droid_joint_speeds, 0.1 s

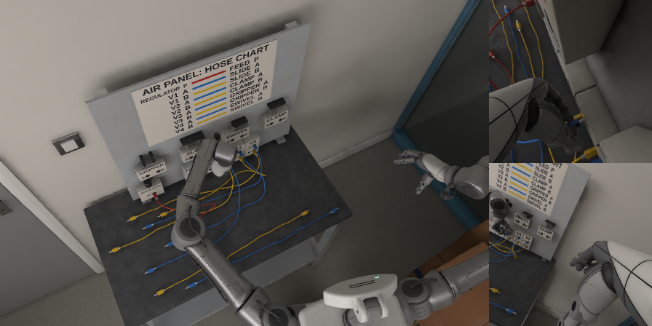R joints 63 96 -11 108 -71 81 -152, 455 -298 397, 16 24 -96, 94 27 23, 104, tips 9 -10 133, 25 112 135, 6 113 135, -11 113 131. L joints 90 59 -84 66 -84 77 -35, 772 266 101, 47 -50 -72, 24 -72 65, 0, tips 18 -40 122, 19 -61 123, 7 -49 68, -11 -46 61. Torso joints 528. Base. Camera -90 383 1598, 49 -11 -87, -17 -98 2

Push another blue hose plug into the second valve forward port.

[0.00, 0.00, 0.00, 0.00, 0.00, 0.00, 0.00, 0.00, 0.000, 0.000, 0.000, 0.000, 0.000, 0.000, 0.000, 0.000, 0.000, 0.000, 0.000, 0.000, 0.00, -0.06, 0.00, -0.13, 0.01, 0.01, -0.08, 1.00, 0.010, 0.000, -0.009, 0.000, 0.000, 0.000, 0.000, 0.000, 0.000, 0.000, 0.000, 0.000, 0.000, 0.000, 0.000, 0.00]
